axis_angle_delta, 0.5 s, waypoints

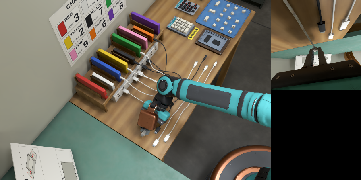R 633 111 53, 11 72 -68, -99 12 -4, 15. Camera 380 472 1199, 30 -39 -87, -86 -51 -6

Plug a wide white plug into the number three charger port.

position: 1.9 -5.7 9.2; rotation: -0.30 -0.04 -0.95 35.1; gripper: 0.0
